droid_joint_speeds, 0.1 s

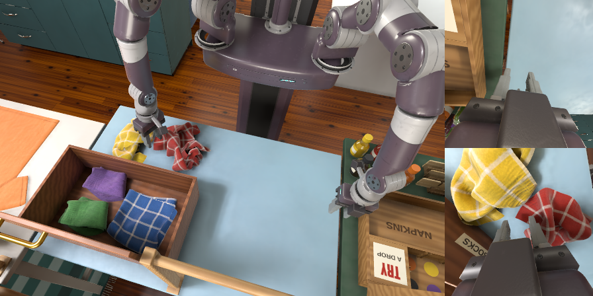R joints 28 28 55 92 3 0 82, 339 -340 858, 8 -4 -100, -92 39 -9, 42. L joints 21 45 30 85 14 22 -34, 436 311 878, 1 -10 -100, 0 -100 10, 36. Torso joints 801. Base. Camera 810 39 1657, -53 -14 -84, -27 96 1

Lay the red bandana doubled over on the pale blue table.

[0.03, 0.13, 0.06, -0.24, -0.37, 0.19, 0.44, 0.55, 0.00, -0.02, -0.10, 0.10, -0.02, 0.02, 0.02, 0.62, -0.025, 0.000, 0.000, 0.00]
